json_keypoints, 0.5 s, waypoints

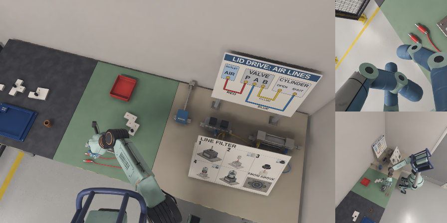R 291 508 231, -15 64 -75, 17 -73 -66, 26, tips 0 28 103, 15 8 146, -15 9 147. Base. Camera 102 65 1408, 37 11 -92, 28 -96 0
{"arm": {"points": [309.4, 430.5, 321.1, 286.9, 524.5, 246.4, 294.8, 491.1, 216.1], "thumb": [0.0, 28.4, 102.5], "index": [15.0, 8.3, 146.4], "middle": [-14.9, 8.5, 146.7]}, "base": [0.0, 0.0, 0.000]}

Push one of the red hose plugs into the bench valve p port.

{"arm": {"points": [311.7, 430.6, 320.6, 289.1, 524.4, 245.8, 296.9, 491.4, 215.7], "thumb": [0.0, 28.4, 101.8], "index": [14.9, 8.3, 146.5], "middle": [-14.8, 8.6, 146.7]}, "base": [-31.3, -0.5, 0.000]}
